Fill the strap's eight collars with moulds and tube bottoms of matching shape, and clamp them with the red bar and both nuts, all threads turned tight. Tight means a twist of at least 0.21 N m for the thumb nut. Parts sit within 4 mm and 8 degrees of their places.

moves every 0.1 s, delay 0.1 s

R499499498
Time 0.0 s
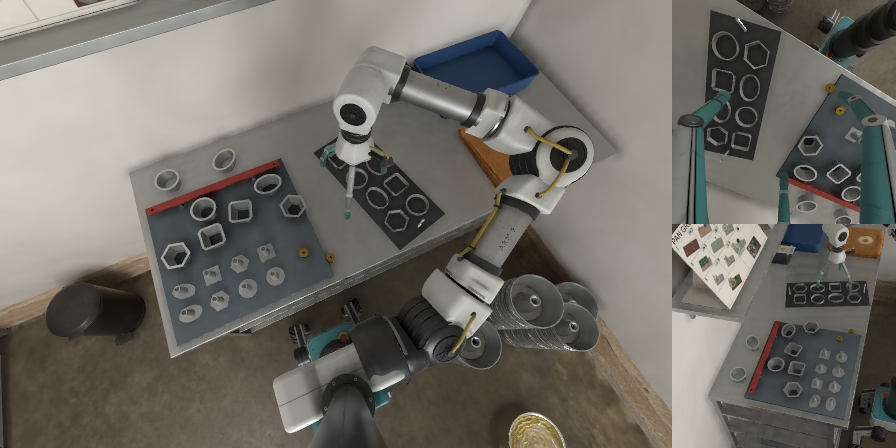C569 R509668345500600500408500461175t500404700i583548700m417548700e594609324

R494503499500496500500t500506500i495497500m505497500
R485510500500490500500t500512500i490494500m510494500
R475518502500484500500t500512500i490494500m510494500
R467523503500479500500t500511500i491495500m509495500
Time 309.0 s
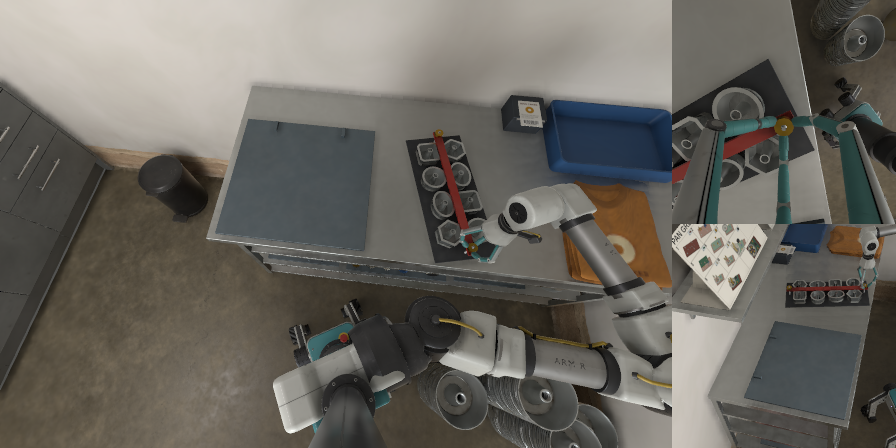C569 R603712314500600500424500435023t500481697i514511698m485508698e637635231

R499498500500517500500i464473479m540480479
R499498500500533500500i465472479e499496500
R499498500501532499500
R500498500501522499500i462474479m537478480
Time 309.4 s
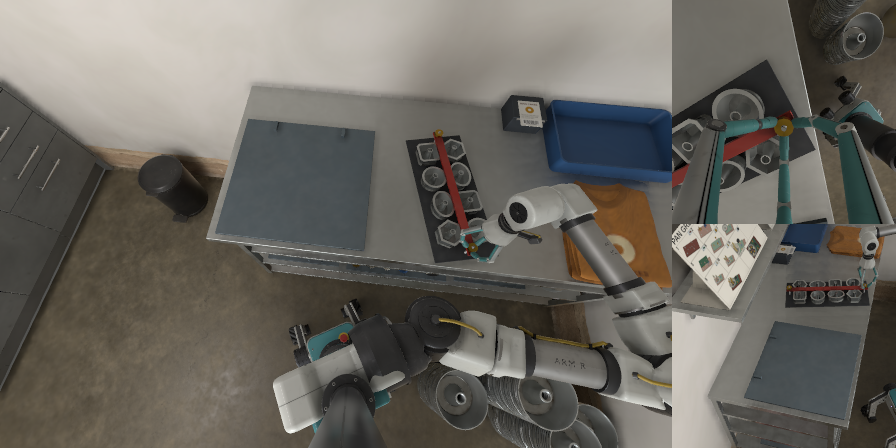C569 R603712314500600500418500443021t500482697i514510698m487509697e637634231

R500498499i459476478m534476480
R500498498500504500500i458478478m532474481
hold
Rt500529489i456479477m531473481
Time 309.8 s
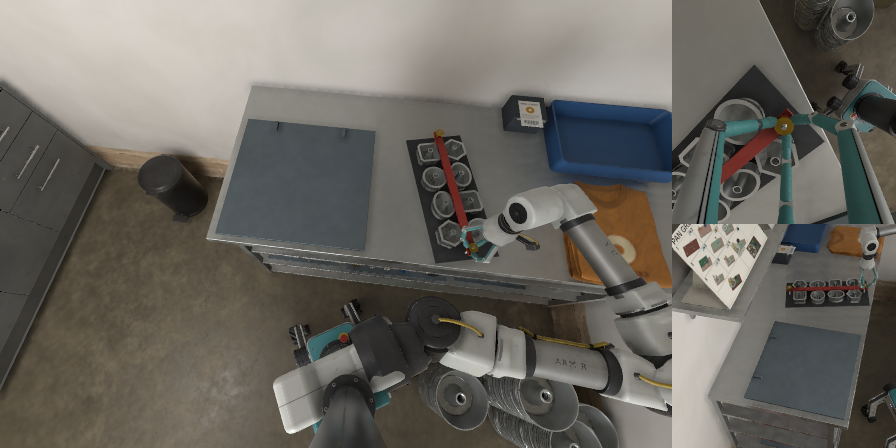C569 R603712314500600500409500459021t500482697i517507698m490511697e637633231

R500498498500503500500
R500498499500515500500
R501498499500527500500i456480477m531472480
R500498498500527500500e499496499
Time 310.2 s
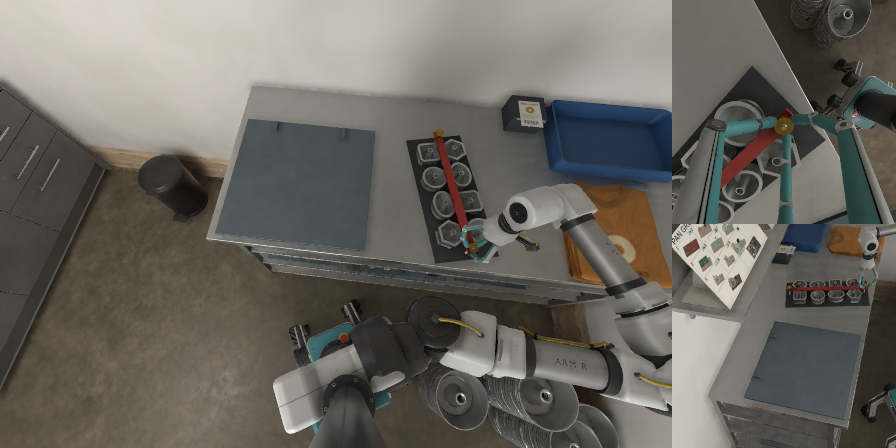C569 R603712314500600500406500466021t500482697i517507698m490511697e637633231

R500498498i454483477m529469481
Ri453485477m527467481
Ri452487477m525466481
Ri452488477m525464481
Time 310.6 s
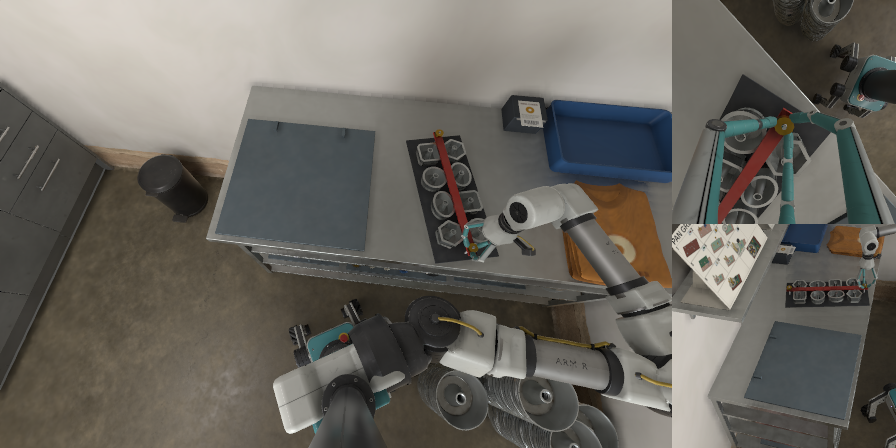C569 R603712314500600500401500484022t500482697i519505698m492513697e636632231

Ri451489477m524464481
Rt500522492i465486484m523476486
Rt500508498i486497496m507490497
Rt500499500i500501500m499500500
Rt500499500i500501500m499500500
Rt500498500i501501500m498500500
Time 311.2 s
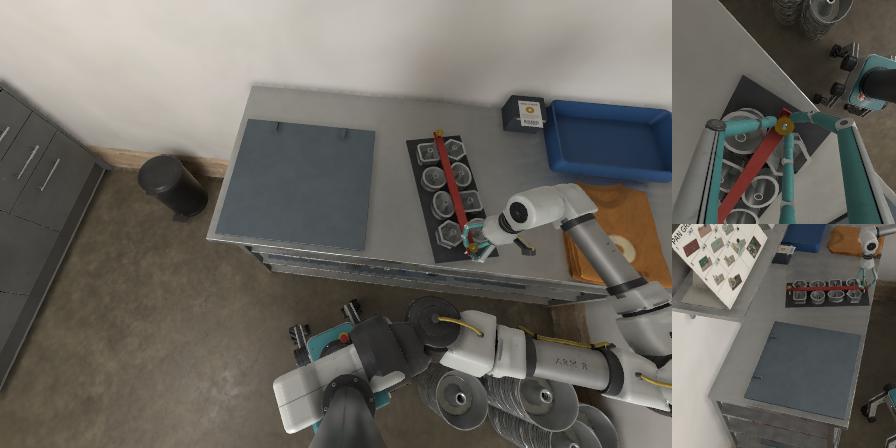C569 R603712314500600500401500485026t500481697i520505699m491515698e636632231

Rt500498500i501501500m498500500
R499497499t500495500i504504500m494501500
R499487502t500493501i504506500m488500500
R498476507500498500500t500494502i503506501m489499501
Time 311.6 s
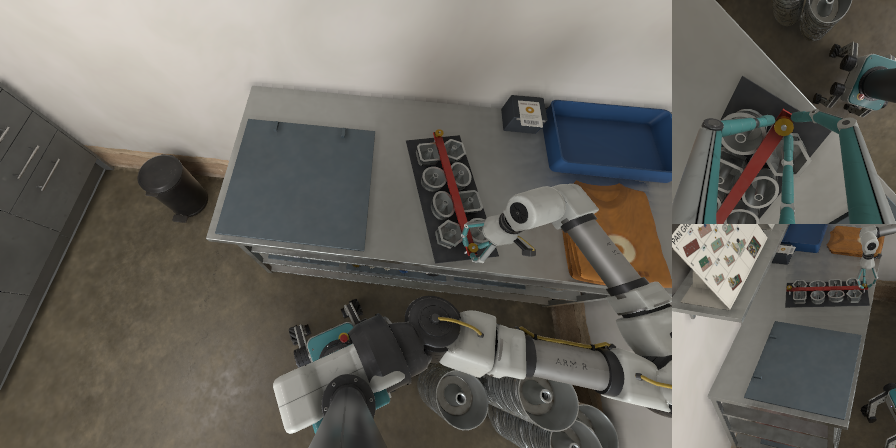C569 R603711313500600500401500485033t500476697i523508699m486516698e636632231

R497472520500485499500t500498502i501504501
R495475534500469499500e509507540
R494484547500454500500i500501500e511514555
R493491555500445500500m499499501e510518562
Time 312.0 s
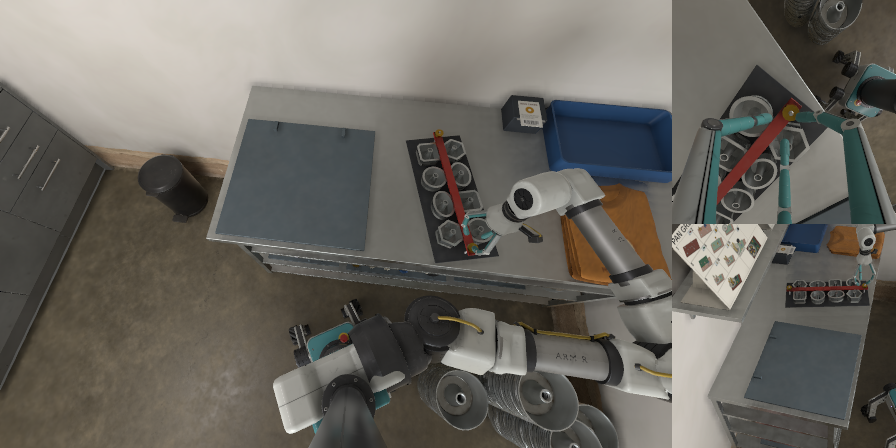C568 R603704320500600500405500468042t500472700i525513700m477515699e637631236

R493496558500441500500e506518565
R492498558500439500500e502518566
R492498559501438500500e499518562
R492498559501438500500e496518560
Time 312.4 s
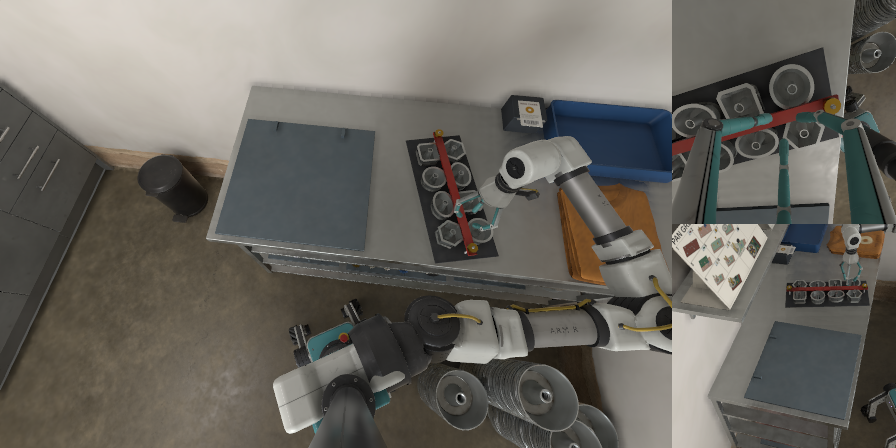C569 R601703338500600499442499419043t500473700i525513700m476514700e639637256

R492498558501438500500e492519561
R492499558501438499500
R492499558501438499500
R493498558501438500500
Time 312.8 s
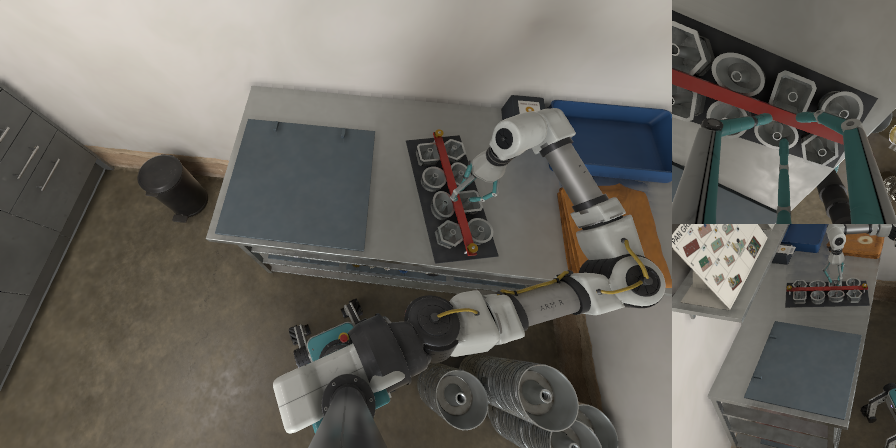C569 R598703356500600499504499400043t500473700i525513700m476514700e637643275

R493498558501438500500
R493499558501439500500
R492499558501439499500
R492499558501438499500
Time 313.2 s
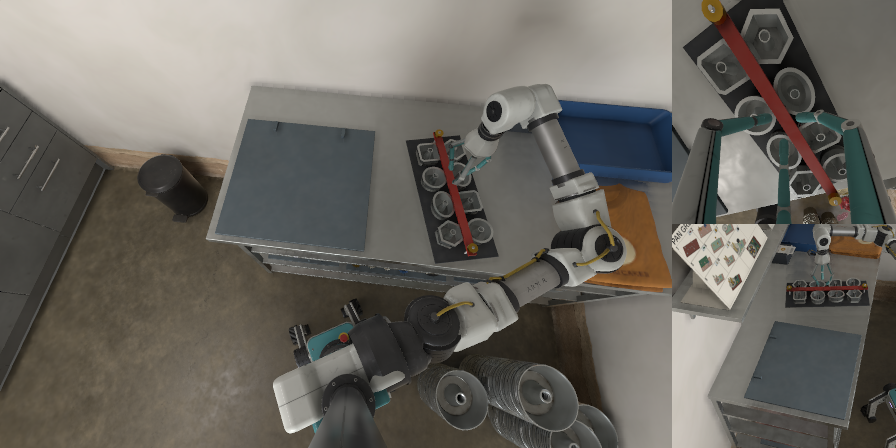C569 R596703375500600499565500424043t500473700i525513700m476514700e632648292

R492498558501438499500
R492498558501438500500
R493498557501438500500e461505551
R493499557501438500500
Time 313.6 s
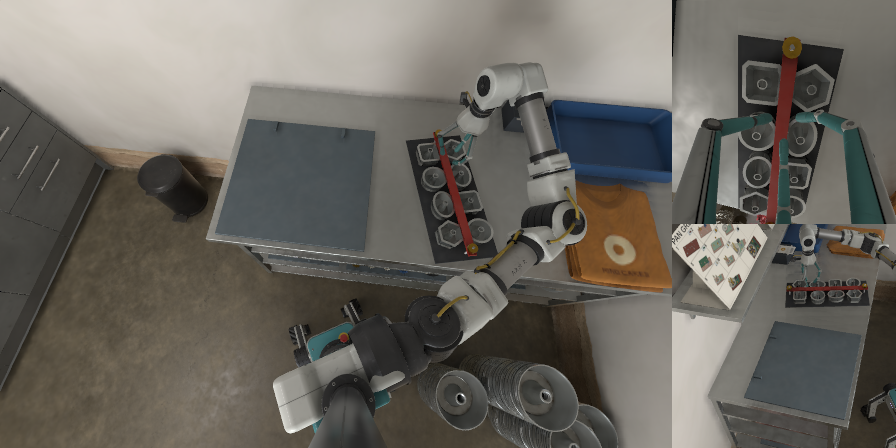C569 R594703393500600500598500479043t500473700i525513700m476514700e622654309

R493498557501439499500
R493498555501441499500
R493498548501452499500
R494498539501465499500
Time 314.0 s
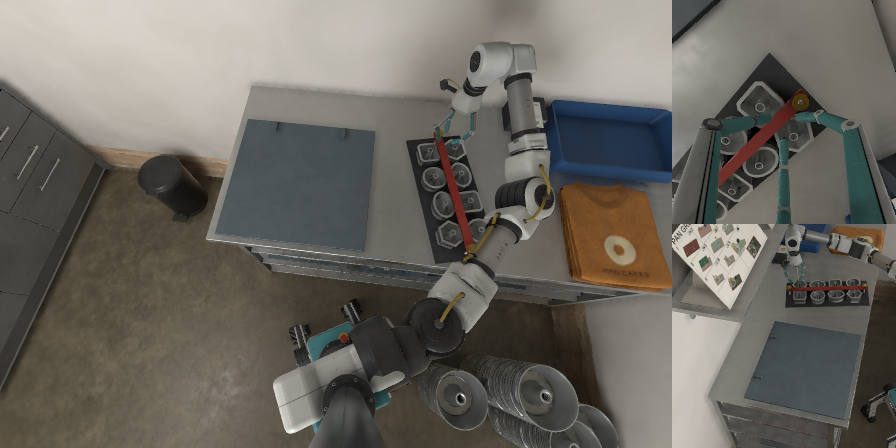C569 R592703411499600499591501542043t500473700i525513700m476514700e608653323

R496498524501480499500
R498498512501490499500
hold
hold
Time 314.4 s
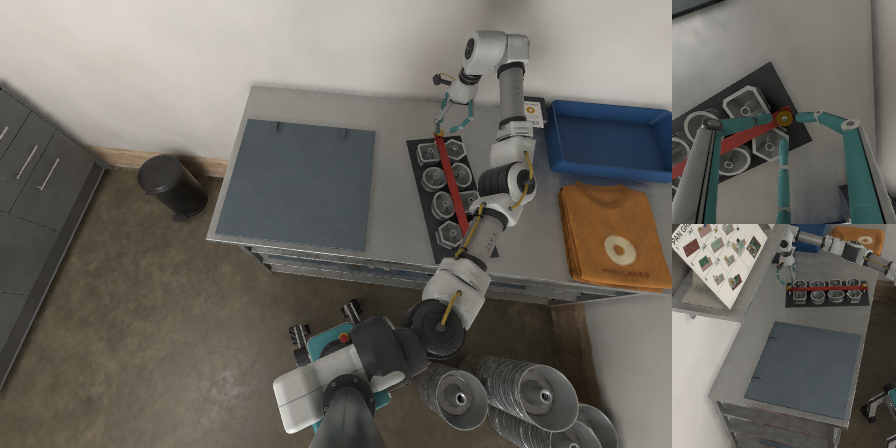C569 R592703419500600499579500562043t500473700i525513700m476514700e598650331

hold
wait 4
R500498497
hold
hold
